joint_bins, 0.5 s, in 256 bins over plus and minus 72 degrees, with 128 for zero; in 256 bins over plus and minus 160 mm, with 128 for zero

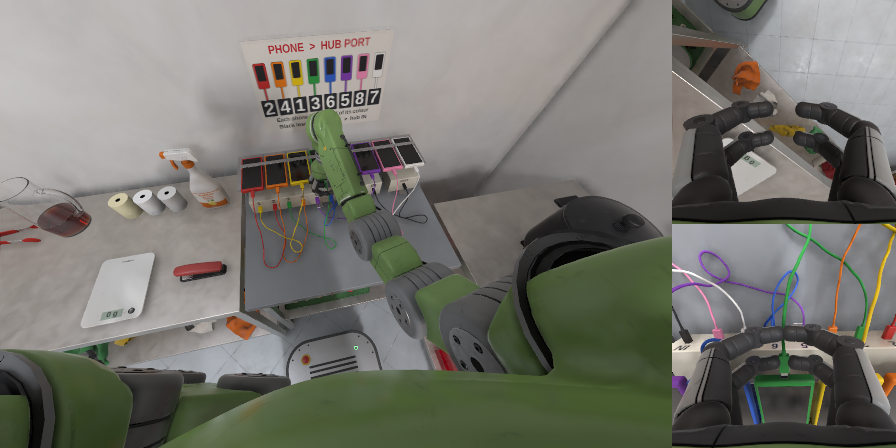R joints -11 29 32 51 120 147 42, 613 -90 125, 0 0 -100, 0 100 0, 0, tips 18 -6 131, 18 5 130, -18 12 129, -18 -12 130. L joints 75 -31 86 56 123 144 3, 176 556 103, 0 0 -100, -71 71 0, 21, tips 18 18 131, 18 -18 130, -18 -19 130, -18 19 131. Torso joints 705. Base. Camera 101 -12 737, 52 -11 -85, -20 -98 0

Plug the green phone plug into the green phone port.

128 131 125 127 130 126 130 0 128 128 128 128 128 128 128 128 128 128 128 128 128 128 128 128 128 128 128 41 128 128 128 128 128 128 128 128 128 128 128 128 128 128 128 128
